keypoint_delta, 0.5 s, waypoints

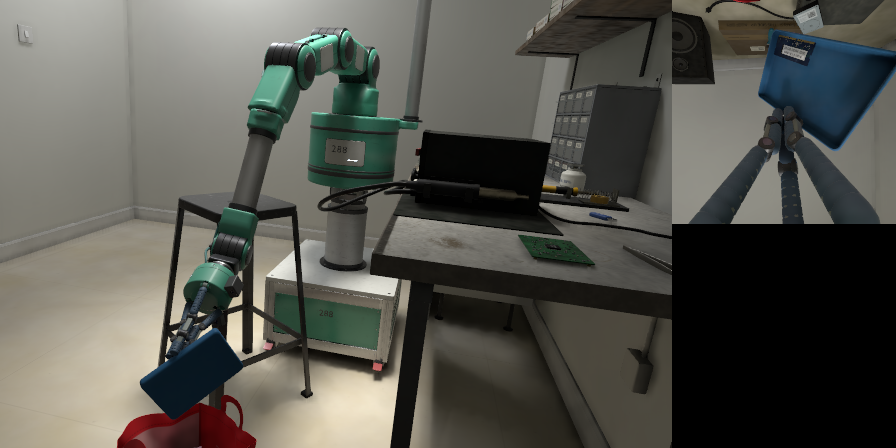R -259 453 745, -13 37 -92, 81 57 12, 4. Camera 938, 2 24 97, 100 -8 0

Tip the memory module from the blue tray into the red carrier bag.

R523533531449454508443446493
